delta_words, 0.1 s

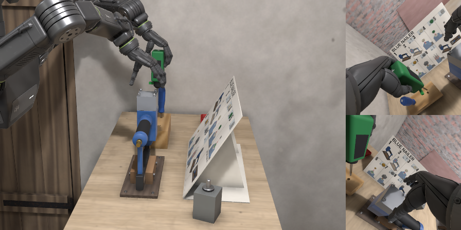R -73 382 1343, 0 100 1, 100 0 -5, 81, tips 13 -10 103, 18 89 104, 3 90 105, -10 90 102, -24 88 86. L -45 357 1508, -2 100 -5, -99 -1 11, 36, tips 12 -18 104, 17 -66 105, 3 -66 106, -10 -57 102, -23 -60 92. Base. Camera 1463, 1 34 94, 100 -2 0

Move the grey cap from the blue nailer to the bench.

R left 1 down 4 tipnear 1 cw 1t500500500m500500500r500500500 L right 6 down 40 away 19 ccw 3 close 15t504463484i499525493m500515496r501504499l500500500 B500500500
